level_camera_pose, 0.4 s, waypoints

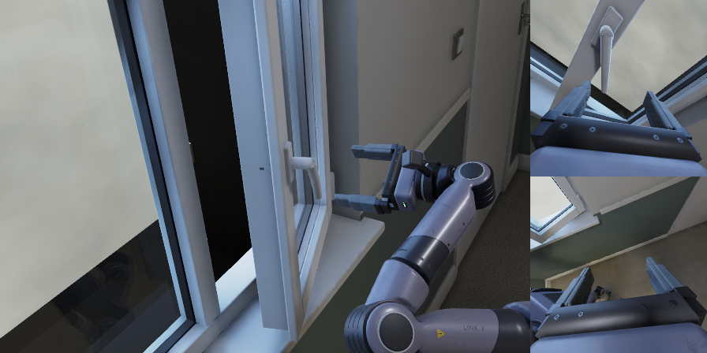R 755 469 1003, -52 73 45, 70 5 72, 94. L 103 528 875, -87 12 49, 39 -45 80, 94. Camera 1843, -5 51 86, 100 10 0
R689617501448573545570505572094 L526632469413512549539455580094

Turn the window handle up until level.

L523634465405520526514452587094
